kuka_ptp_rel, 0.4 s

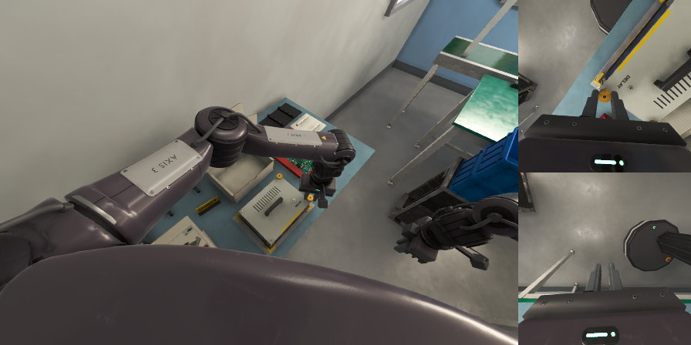R joints 95 92 -123 118 -65 -13 53, 308 -401 131, 0 1 -100, -87 49 1, 12. L joints 77 -15 -108 56 -70 -2 161, 444 -130 98, 0 0 -100, 3 100 0, 23. Torso joints 846. Base. Head 10 58. Camera 123 8 742, 52 9 -85, 17 -99 0

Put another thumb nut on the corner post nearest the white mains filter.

L: PTP_REL {A1 -0.34, A2 0.04, A3 -0.16, A4 -0.08, A5 0.23, A6 -0.21, A7 -0.08}
L: GRIP(0.2)
